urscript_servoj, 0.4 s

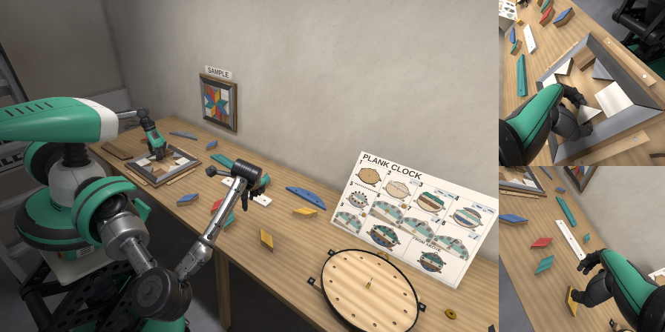R joints 116 106 -75 114 110 -82 -18, 395 -426 181, -1 0 -100, 87 49 -1, 40, tips 15 19 124, 24 74 126, 6 74 125, -10 41 66, -21 39 60. L joints 96 68 -79 105 106 -82 -53, 473 261 34, 0 27 -96, -1 96 27, 41, tips 15 -19 125, 24 -75 126, 6 -75 125, -10 -40 65, -22 -40 59. Torso joints 171. Base. Camera -97 -832 764, 64 52 -57, 64 -77 2
servoj([2.0258, 1.8462, -1.3159, 1.9896, 1.9222, -1.4297, -0.3060]) # right
rq_move(149) # right
set_thumb([0.015, 0.019, 0.124]) # right
set_index([0.024, 0.074, 0.126]) # right
set_middle([0.006, 0.074, 0.125]) # right
set_ring([-0.010, 0.041, 0.066]) # right
set_little([-0.021, 0.039, 0.060]) # right
servoj([1.6801, 1.1919, -1.3843, 1.8389, 1.8474, -1.4331, -0.9290]) # left
rq_move(147) # left
set_thumb([0.015, -0.019, 0.125]) # left
set_index([0.024, -0.075, 0.126]) # left
set_middle([0.006, -0.075, 0.125]) # left
set_ring([-0.010, -0.040, 0.065]) # left
set_little([-0.022, -0.040, 0.059]) # left
set_torso([0.171])
set_base([0.000, 0.000, 0.0000])

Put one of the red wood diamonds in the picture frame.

rq_move(151) # right
set_thumb([0.016, 0.019, 0.124]) # right
servoj([1.6721, 1.2185, -1.3756, 1.8186, 1.8574, -1.4470, -0.9750]) # left
rq_move(146) # left
set_ring([-0.010, -0.040, 0.066]) # left
set_little([-0.021, -0.039, 0.060]) # left
